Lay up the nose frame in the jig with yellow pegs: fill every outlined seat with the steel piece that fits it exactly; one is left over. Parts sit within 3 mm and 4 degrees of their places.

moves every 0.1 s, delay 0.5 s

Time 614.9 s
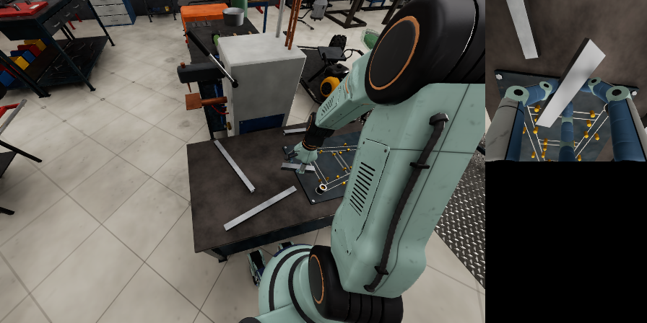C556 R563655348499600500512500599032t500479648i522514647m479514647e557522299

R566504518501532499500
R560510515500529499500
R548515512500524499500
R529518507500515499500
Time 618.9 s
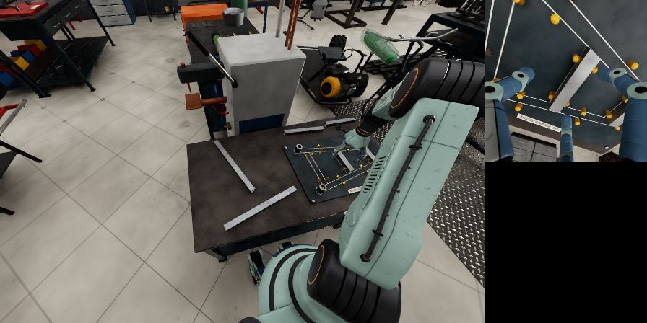C556 R623658370501600501596499528099t500442647i549529646m451529646e584541312

R437500507500496501500
R437500507500496501500
R438500507500496500500
R437500507499496500500
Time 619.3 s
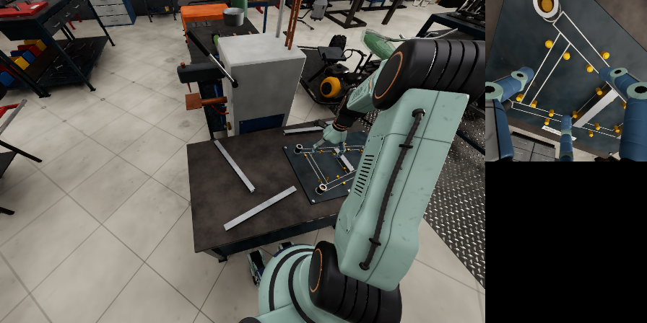C556 R596654373501600500594499533101t500442647i550530647m450529647e571535312

R436500507499496501500
R437500507500497501500
R437500508501497501500
R437500507500496501500
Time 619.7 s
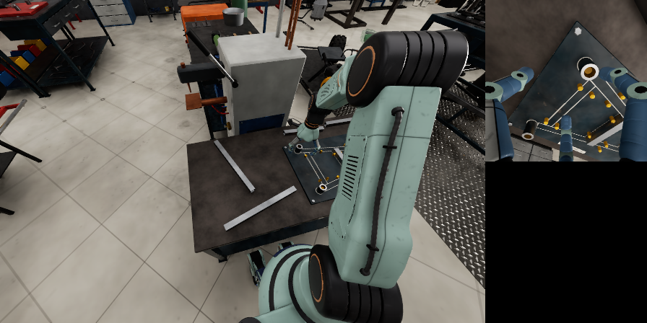C556 R568654375500600500592499539101t500442647i550529647m450529647e558533312

R437500507500496501500
R437500507500496501500
R437501507500496501500
R437500507500496501500
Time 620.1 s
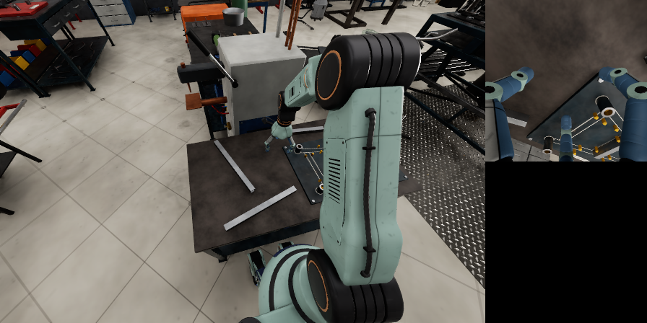C556 R541654378501600500590499544101t500442647i550529647m450529647e545534313

R436500507500496501500
R438500507501496501500
R443501506501497501500
R452501505500497500500
